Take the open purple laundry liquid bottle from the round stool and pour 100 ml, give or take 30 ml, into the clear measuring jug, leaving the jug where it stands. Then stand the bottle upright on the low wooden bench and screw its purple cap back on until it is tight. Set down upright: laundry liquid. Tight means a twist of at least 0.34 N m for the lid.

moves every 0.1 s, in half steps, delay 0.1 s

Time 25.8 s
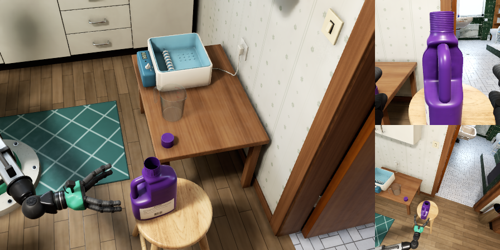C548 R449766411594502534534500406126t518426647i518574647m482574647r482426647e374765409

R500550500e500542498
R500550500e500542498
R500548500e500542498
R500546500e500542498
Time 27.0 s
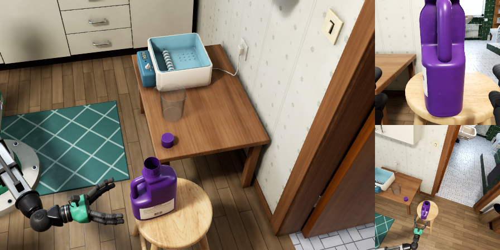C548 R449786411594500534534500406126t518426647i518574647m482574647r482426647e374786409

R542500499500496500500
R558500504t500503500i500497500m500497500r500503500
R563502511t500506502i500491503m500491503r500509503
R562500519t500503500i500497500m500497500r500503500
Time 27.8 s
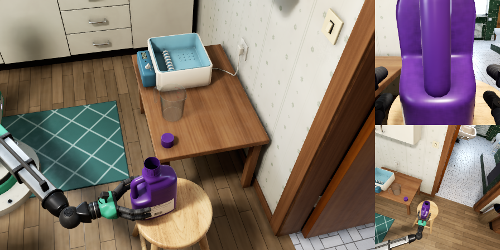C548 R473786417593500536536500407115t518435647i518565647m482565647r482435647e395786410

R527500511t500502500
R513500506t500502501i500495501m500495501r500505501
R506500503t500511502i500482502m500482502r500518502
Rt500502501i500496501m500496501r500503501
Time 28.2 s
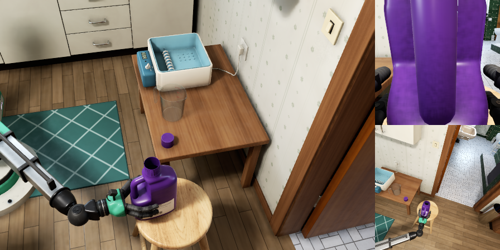C548 R478786419593500536536500407108t518437647i518562647m482561647r482439647e401786412

Rt500508501i500488501m500488501r500512501
Rt500501498i500506498m500501498r500494498
Rt500507498i500507498m500495498r500493498
Rt500508498m500507498r500492498
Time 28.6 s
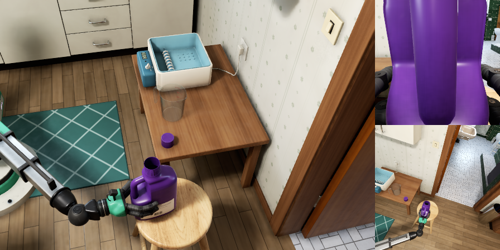C548 R478786419593500536536500407094t518445647i518554648m482552648r482445648e402786412

Rt500511500i500504499
R500500500t500503501i500492501m500491500r500508501
Rt500514500i500473501m500471499r500526501
Rt500525498i500458497m500456494r500542497
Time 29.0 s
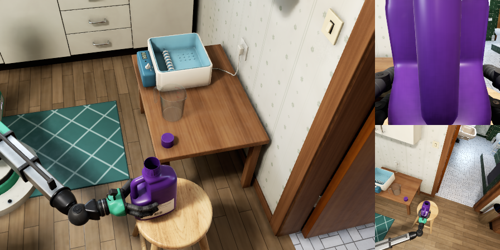C548 R478786419593500536536500407091t518449647i518556647m482553647r482443647e401786413

Rt500530496i500460495m500457492r500539495
Rt500530496i500463495
hold
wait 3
R502492498e502492498
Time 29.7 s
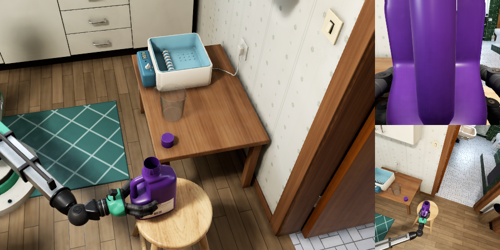C548 R478786419593500536536500407083t518450647i518549648m482549647r482450648e401786413

R502476498e502476498
R502454500e502462498
R498440502t500528497i500462494m500459492r500538495e500456500
R498430502e500456500
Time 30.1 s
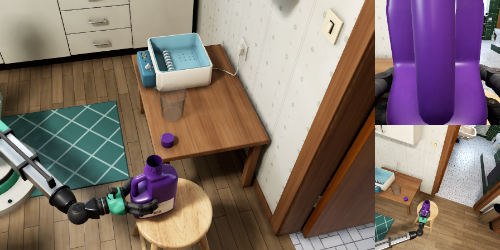C548 R478782419593501536536500407083t518450647i518549648m482549647r482450648e402781412

R498434500e500456498
R498442500e500456498
R500456500e500458498
R500472502
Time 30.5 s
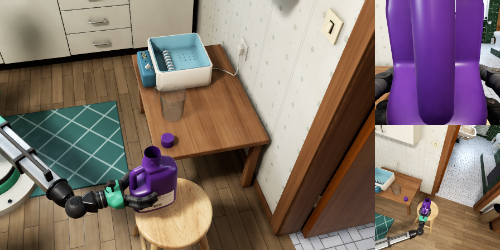C548 R478772419593499536536500407083t518450647i518549648m482549647r482450648e402771412

hold
hold
R498492500502500496500
hold
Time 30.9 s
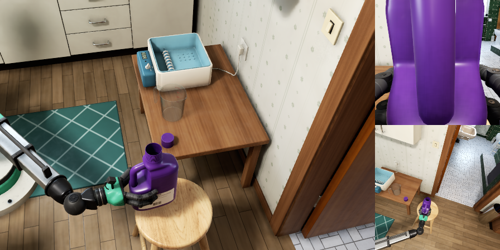C548 R478768419593501536536500407083t518450647i518549648m482549647r482450648e402767412

R498492502
R503492510500498496500
R508492519500496496500
R518492538502494496500
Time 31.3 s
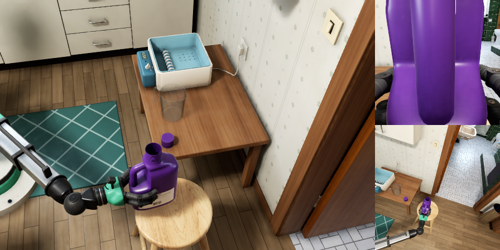C548 R479768419593501537537500407083t518450647i518549648m482549647r482450648e402767413

R530492560502490496500
R538492577500486498500
R543492585500486498500
R546492590502486498500
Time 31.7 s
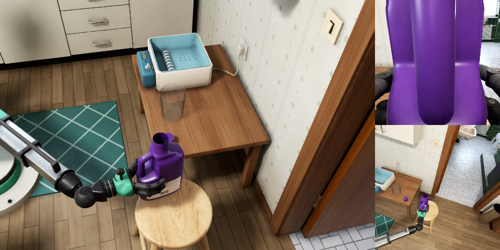C548 R485768432590500543543500410083t518450647i518549648m482549647r482450648e409768420

R546490592502484498500
R546490592500484498500
R546490592500484498500
R546492592502484496500
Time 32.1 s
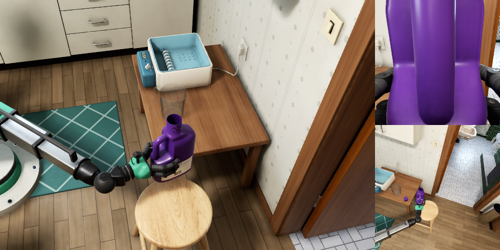C548 R495768453584501553553500416083t518450647i518549648m482549647r482450648e421767432

R544492589502484496500
R544492589502484498500
R546490590500484498500
R546490592496484496500
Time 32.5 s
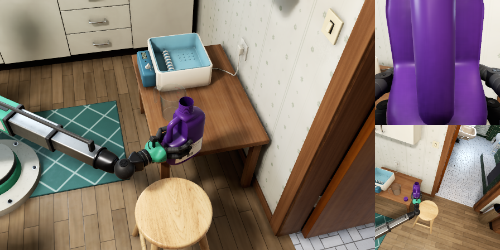C548 R504768471578500562562500422083t518450647i518549648m482549647r482450648e435768445

R546490592495486491500
R544490589488486485500
R545492588481484476500
R541488581475486469500
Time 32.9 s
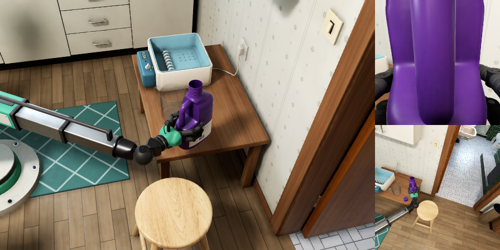C548 R514768492571500571571494430083t518450647i518549648m482548647r482450648e449768458

R536490572474488465500
R529490562472490463500
R524490551472492463500
R520490540472492461500
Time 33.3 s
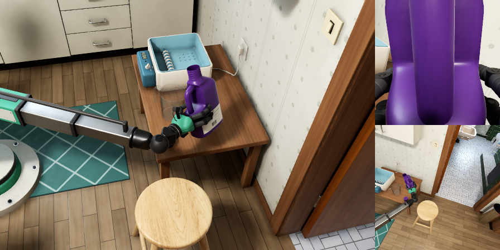C548 R524768511562500578572460443083t518449647i518548648m482548647r482449648e461768469

R516490534472494461500
R513490528472496461500
R508490521472496459500
R505490511472498459500
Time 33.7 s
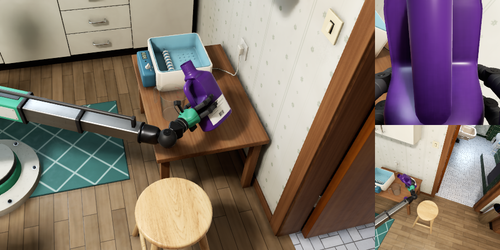C548 R528768519558501581558430459083t518448647i518547648m482546647r482447648e467768475

R501492506474500459500
R500490502476500459500
R498490500476500461500
R498492500481500468500
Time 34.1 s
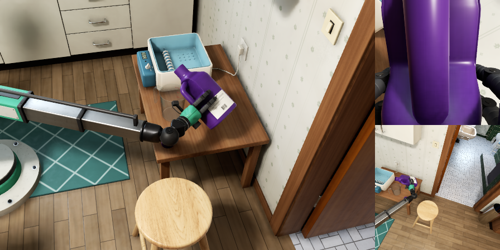C548 R529768521557501582535409476083t518446647i518545648m482544647r482446648e469767476

R498492500487500474500
R498490500490500483500
R498488500495500489500
R498490500499500494500t500539494i500462490m500458488r500548491
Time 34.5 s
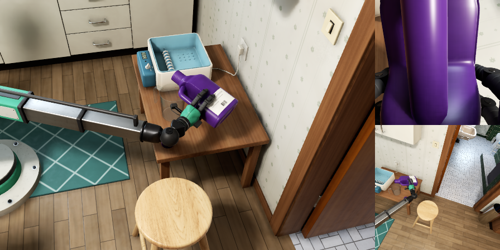C548 R529768521557501582518402488083t518445646i518545648m482544647r482445648e469768476

hold
hold
hold
hold
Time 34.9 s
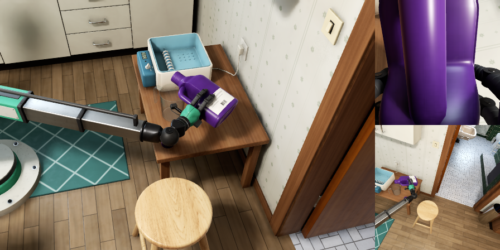C548 R529768521557501582516402490083t518445646i518544648m482543647r482445647e469767476

hold
hold
R496490502
R496490502502500496500
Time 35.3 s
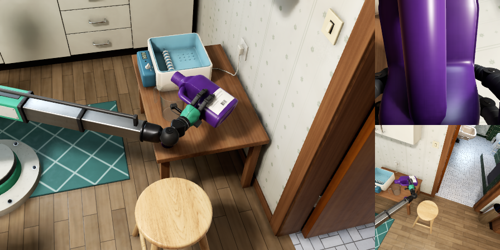C548 R529768521557501582516402490083t518445646i518543648m482543647r482445647e469767476

hold
R498490500
hold
hold
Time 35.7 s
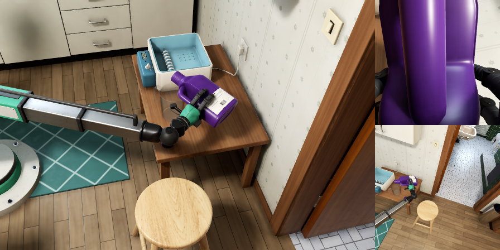C548 R528768521558501582516402490083t518445646i518543648m482543647r482445647e468767476

R498490500502500496500
hold
R498492502500500496500
hold
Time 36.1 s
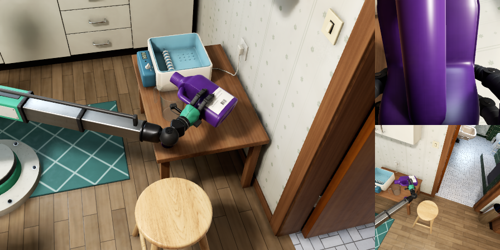C548 R528768521557500582515402490083t518445646i518543648m482542646r482444647e468767476

hold
hold
hold
hold
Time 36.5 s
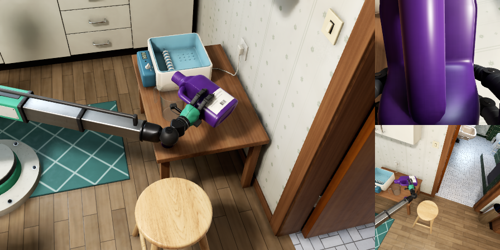C548 R528768521558501582514402491083t518444646i518543648m482542646r482444647e468767476

R498490498502500496500
R498490502501498494500
R498490500
hold
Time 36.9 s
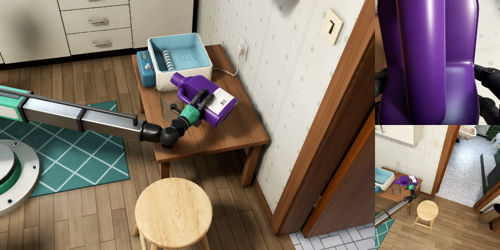C548 R528768521557501582513401491083t518444646i518543647m482542646r482444647e469767476

hold
hold
Rt500541495i500463490m500459488r500550491
R498492500
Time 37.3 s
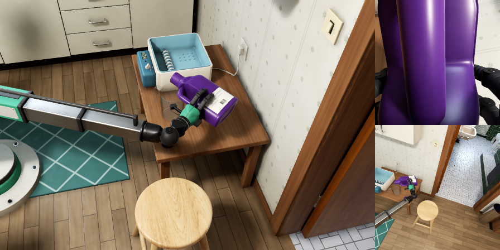C548 R528768521557500582513401491083t518444646i518543648m482542646r482444646e469767476

R498492500502502496500
R498492502500500496500
R500490498500500496500
R498488500
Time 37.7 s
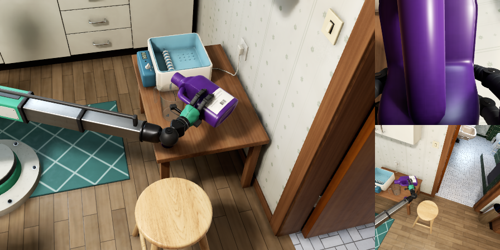C548 R528768521557500582512401492083t518444646i518543647m482542646r482444647e468768476

hold
hold
hold
hold
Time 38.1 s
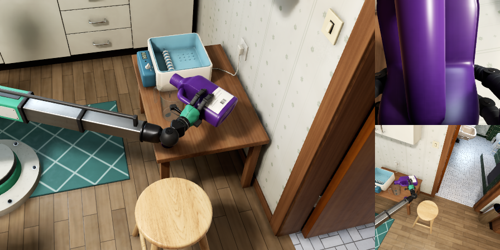C548 R528768521557500582511401492083t518444646i518543647m482542646r482444646e468768476

hold
hold
hold
hold
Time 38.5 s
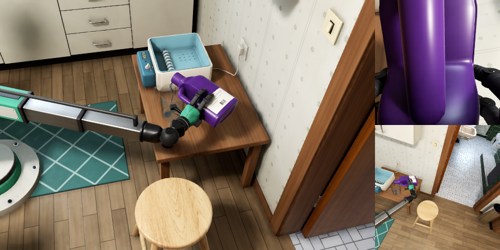C548 R528768521557500582511401492083t518444646i518543647m482542646r482444646e468768476

hold
hold
R498490502500500498500
hold
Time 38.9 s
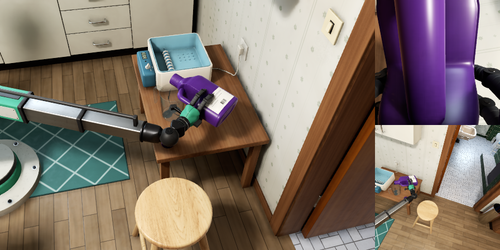C548 R528768521557500582511401492083t518444646i518543647m482542646r482444646e468768476

hold
R498492500502500496500
hold
hold
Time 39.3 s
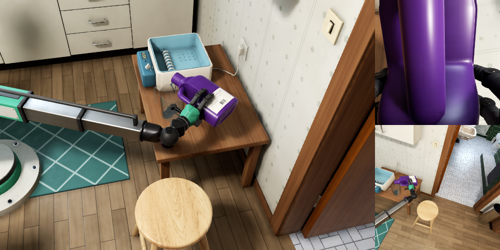C548 R528768521558500582511401493083t518444646i518543647m482542646r482444646e468767476

hold
hold
hold
hold
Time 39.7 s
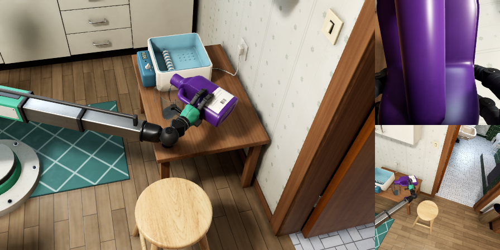C548 R528768521557500582510401493083t518444646i518543647m482542646r482444646e468767476

hold
hold
hold
hold
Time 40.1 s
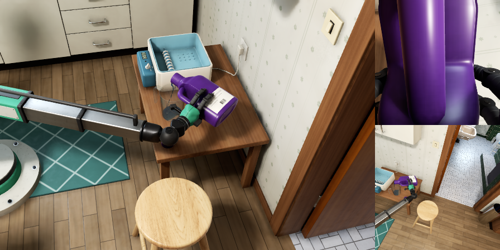C548 R528768521558500582510401493083t518444646i518543647m482542646r482444646e468767476

hold
hold
hold
hold
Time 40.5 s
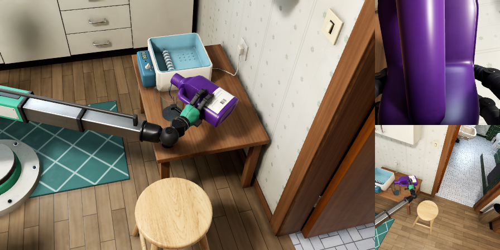C548 R528768521557500582511401493083t518444646i518543647m482542646r482444646e468767476

hold
hold
R498490500500500496500
hold
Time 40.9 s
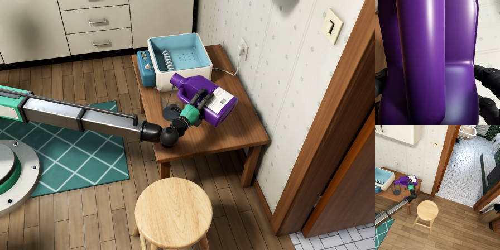C548 R528768521558500582510401493083t518444646i518543647m482542646r482444646e468767476

hold
hold
hold
hold
